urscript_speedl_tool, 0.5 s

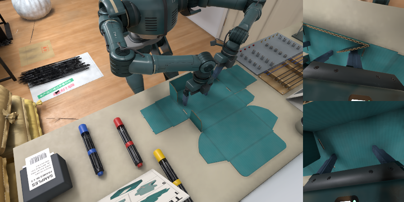R 192 652 514, 0 100 0, 87 0 50, 109. L 300 632 633, -26 95 -16, 83 31 47, 0. Base. Camera 666, -1 80 61, 100 1 0

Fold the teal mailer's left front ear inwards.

speedl(in_tool([0.000, 0.000, 0.000, 0.00, 0.00, 0.00]), a=5) # right
rq_move(0) # right
speedl(in_tool([0.030, -0.017, 0.018, 0.00, 0.00, 0.00]), a=5) # left
rq_move(255) # left
set_base([0.000, 0.000, 0.000])
